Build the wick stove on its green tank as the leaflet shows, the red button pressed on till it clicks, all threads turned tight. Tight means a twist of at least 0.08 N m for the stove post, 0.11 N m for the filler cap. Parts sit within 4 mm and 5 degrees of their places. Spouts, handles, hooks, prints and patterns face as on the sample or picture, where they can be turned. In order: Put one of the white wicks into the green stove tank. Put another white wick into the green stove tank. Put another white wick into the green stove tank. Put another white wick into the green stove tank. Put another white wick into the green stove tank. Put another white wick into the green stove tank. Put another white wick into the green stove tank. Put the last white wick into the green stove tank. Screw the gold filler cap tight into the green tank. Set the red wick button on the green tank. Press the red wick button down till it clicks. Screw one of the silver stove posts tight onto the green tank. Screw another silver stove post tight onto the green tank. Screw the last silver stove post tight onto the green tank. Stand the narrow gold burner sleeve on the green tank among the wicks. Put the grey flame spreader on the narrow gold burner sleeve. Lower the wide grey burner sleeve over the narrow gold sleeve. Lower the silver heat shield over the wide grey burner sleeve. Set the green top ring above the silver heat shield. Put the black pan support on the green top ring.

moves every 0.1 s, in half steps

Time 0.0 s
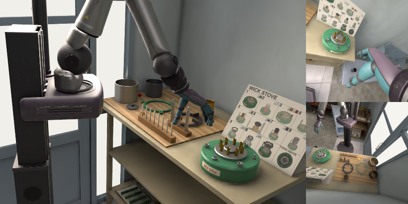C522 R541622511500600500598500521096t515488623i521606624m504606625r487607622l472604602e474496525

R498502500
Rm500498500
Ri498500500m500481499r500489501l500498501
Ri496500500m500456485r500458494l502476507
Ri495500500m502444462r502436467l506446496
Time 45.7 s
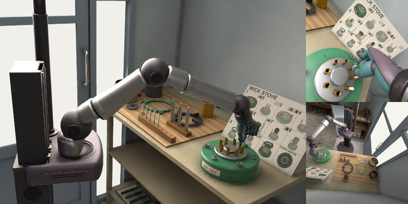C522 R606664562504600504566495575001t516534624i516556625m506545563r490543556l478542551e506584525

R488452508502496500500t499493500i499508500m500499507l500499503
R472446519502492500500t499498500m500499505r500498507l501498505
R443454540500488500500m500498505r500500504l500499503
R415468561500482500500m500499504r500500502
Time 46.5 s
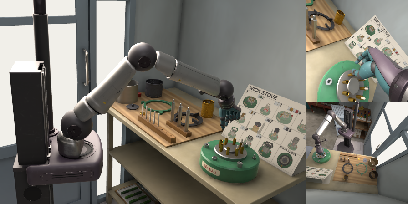C522 R586654577503600505554494584009t515530624i515564625m507542572r490541564l478540558e493571527

R375506592500476500500
R375506592500476500500m500501501
R375506590500476500500r500499501
R375506590500476500500l501499501
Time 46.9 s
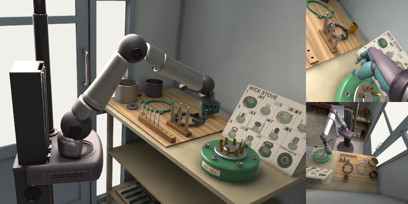C522 R566654592503600505543494590009t515530624i515564625m507544574r490541566l478540559e485565529

R375506590500476500500
R377506591500476500500e459480525
R377508591502476502500e462482527
R376508592502476502500e466486528
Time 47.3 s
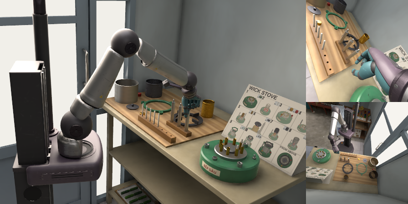C522 R549655605503600505532494595009t515530624i515564625m507544574r490540566l479539560e479562532

R375510592500476500500e471488525
R377514591500476500500e477492526
R384522584500478500500
R399534572500480500500
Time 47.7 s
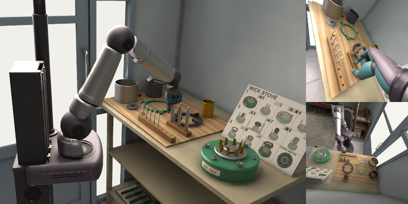C522 R528657622501600505518494598009t515530624i515564625m507544574r490540566l479539560e475560537

R427546551502484500500
R454556530
R479554512
R491544502500498500500
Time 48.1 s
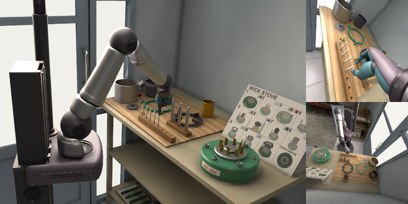C522 R518665629501600506511494599009t515530624i515564625m507544574r490540566l479539560e478563540

R496528499
hold
hold
hold
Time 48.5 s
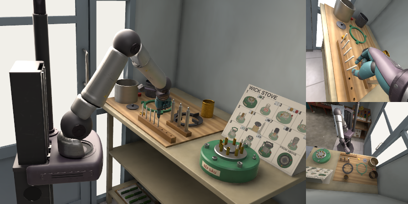C522 R518668629501600506511494599009t515530624i515564625m507544574r490540566l479539560e480564540

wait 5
Rt500504500i500497500
hold
Rt500504500i500496500
Rt500504500i500496500
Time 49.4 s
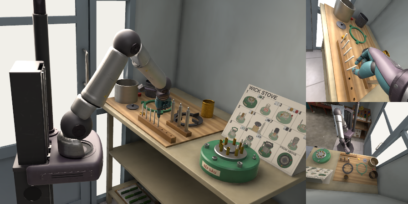C522 R518668629501600506511494599004t515533624i516561625m507544574r490540566l479539560e480564540

hold
Rt500503500i501496500
Rt500504500i501496500
Ri501496500
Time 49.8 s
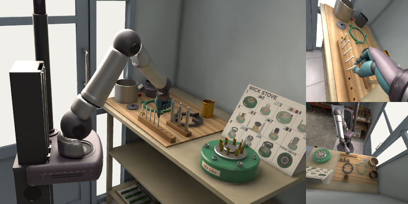C522 R518668629501600506511494599000t515537624i516557625m507544574r490540566l479539560e480564540

Rt500501500i500498500
R501502496i500499499m500500499r500500499l500500499
Rl500501498
Rm500500498r500501498
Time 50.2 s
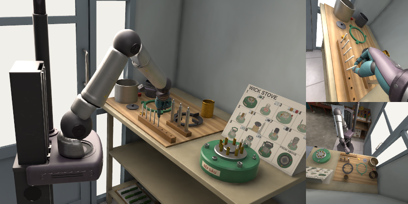C522 R518668629501600506511494599000t515537624i516557625m507544573r490540566l479539559e480564540

R498500498
Ri500499500
hold
hold
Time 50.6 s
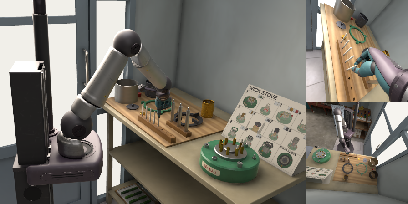C522 R518668629501600506511494599000t515537624i516557625m507544572r490541564l479540558e480564540

R498486498t500505498i500495498l500500499
R498468498t501509497i501491497m500500497r500500497l500500498
R498446498t501512496i502488496
R503432493500502500500m500500497l501501498
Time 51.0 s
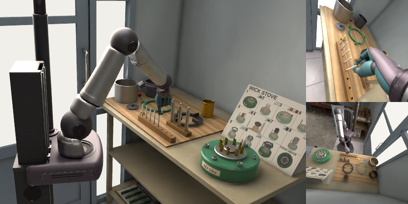C522 R518663629501600506511494599000t515538624i516555625m507544570r490541562l479540556e478563540

R519430475500508500500m500500497r500500497l501501498
R537434454500514500500m500500497l501501498
R561442428500520500500m500500497r499500497l500500498
R576450409500522500500m500500497r499501497l500500498
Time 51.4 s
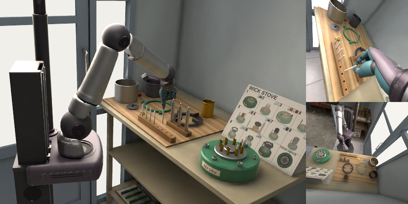C522 R525653622501600506518494598000t515538624i516555625m507544566r490541559l479541554e471559536

R587458396500524500500
R590466391500526500500m500500497r500501498l500501498
R592470389500526500500
R592472389500526500500
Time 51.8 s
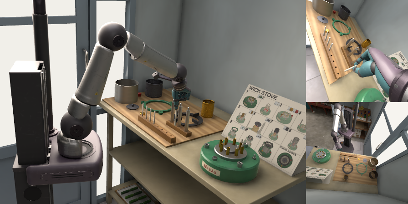C522 R539647605502600506531494595000t515538624i516555625m507544563r490542557l478542552e469557531

R592472389500526500500t502512496m500501499r500501499
R592472389500526500500
R592472389500526500500
R592472389500526500500
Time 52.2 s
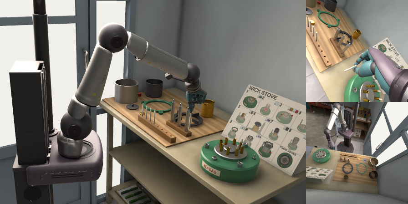C522 R552643590502600505543494590000t515539624i516555625m507545562r490542556l478542551e470557527

R592474389500526500500
R592474389500526500500
R593474387500526500500
R592474389500526500500
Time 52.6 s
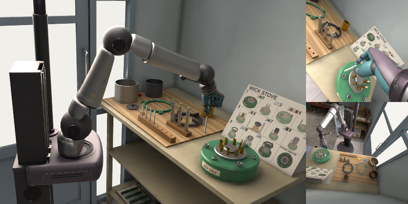C522 R569638571503600505557494582000t515539624i516555625m507545562r490542556l478542551e473559524

R595476388498526498500e538518491
R592482391498526498500
R582496402498524500500
R569508417500522500500
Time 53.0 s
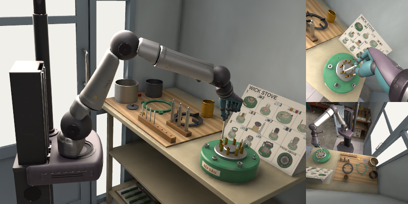C522 R584636554504600504568495574000t515539624i516555625m507545562r490542556l478542551e480562522

R548518442500516500500
R527520464
R511516484
R501512494500502498500
